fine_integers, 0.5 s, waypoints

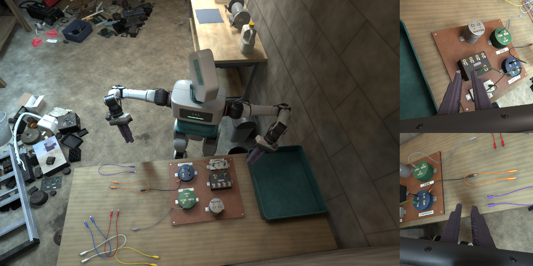R 354 -363 271, 45 36 -82, 1 -91 -40, 20. L 354 365 273, 44 -36 -82, -1 -92 40, 20. Base. Camera 909 88 1411, -52 -3 -86, -16 99 6
35403,-36342,27072,-26605,1236,-6264,1983,35432,36493,27255,26611,1141,6278,2011,0,0,0

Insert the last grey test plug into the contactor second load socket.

35289,-36528,26977,-26596,1240,-6272,1983,35526,36364,27246,26620,1141,6275,2011,1,-1,-2369
